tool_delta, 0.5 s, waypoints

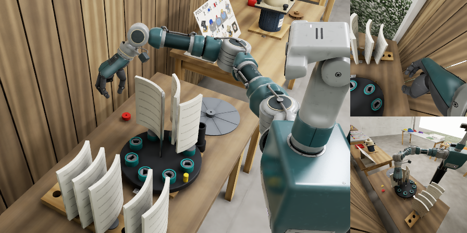R -185 758 1020, 0 100 -1, -91 0 -41, 31, tips 15 24 124, 24 69 126, 6 69 125, -10 40 66, -21 39 60. Base. Camera 1801, 3 64 76, 100 -4 0

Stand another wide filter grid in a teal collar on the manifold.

R631619515500500566500t500500500i500500500m500501500r500500499l500500500 B500500500
